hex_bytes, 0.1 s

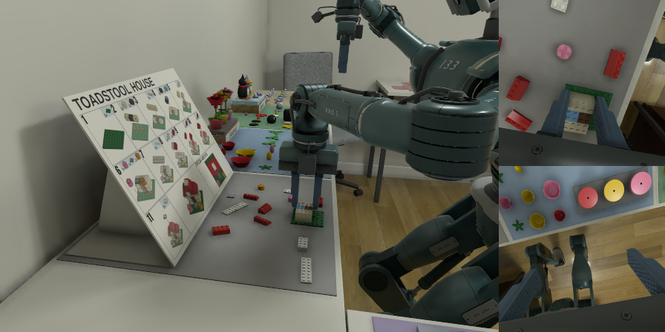R 268 105 1120, 0 100 0, 20 0 98, 110. L 119 336 703, 0 100 2, 98 0 -21, 31. Base. Camera 363, 0 35 94, 100 -1 0

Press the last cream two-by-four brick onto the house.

8008008008008008000008028017B7800800800FDF800800800
